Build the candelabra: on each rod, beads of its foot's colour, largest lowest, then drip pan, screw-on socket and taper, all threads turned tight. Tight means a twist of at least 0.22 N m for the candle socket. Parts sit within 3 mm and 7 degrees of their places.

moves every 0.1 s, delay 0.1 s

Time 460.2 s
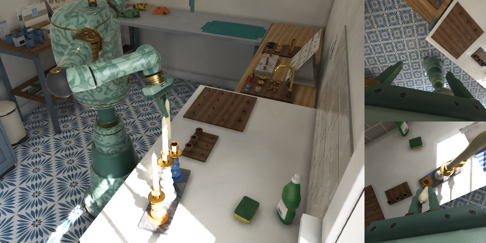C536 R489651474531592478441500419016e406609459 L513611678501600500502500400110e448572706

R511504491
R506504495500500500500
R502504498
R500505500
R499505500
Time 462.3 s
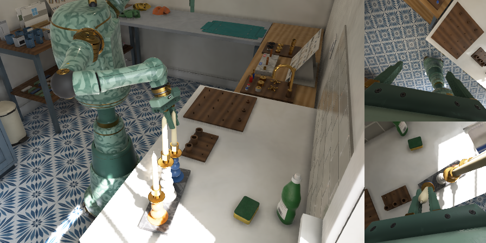C536 R493660471531592477441500419016e407610459 L513611678501600500502500400110e448572706

hold
R500500500
hold
hold
hold
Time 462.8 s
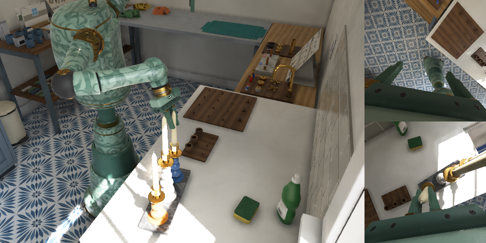C536 R493660471531592478441500419016e408610459 L513611678501600500502500400110e448572706

R499500500500500500524
hold
hold
R500499500
hold
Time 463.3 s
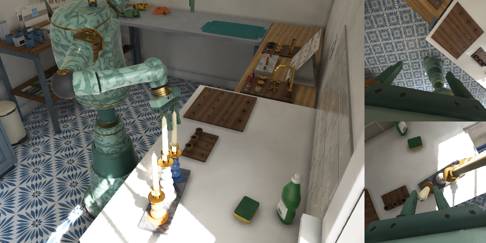C536 R493660471531592478441500419040e408610459 L513611678501600500502500400110e448572706

hold
hold
hold
R492497506
R484494513
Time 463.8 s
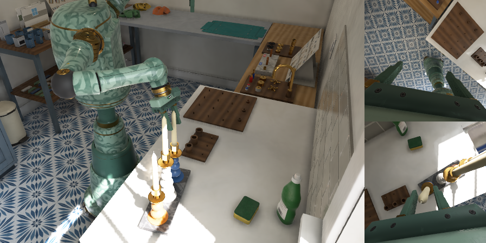C536 R492660471531593478441500419040e407609459 L513611678501600500502500400110e448572706

R480492523
R481491533
R491491542
R501493547501500501500
R505495546
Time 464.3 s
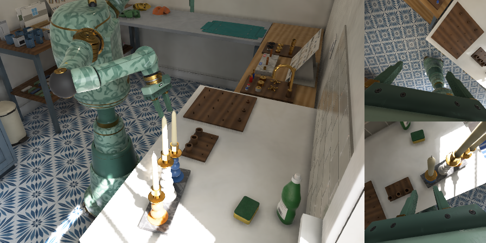C536 R486655490531592478441500419040e411610459 L512611678501600500502500400110e448572706

R505496540
R503497529
R501498519
R500498509
R500499503
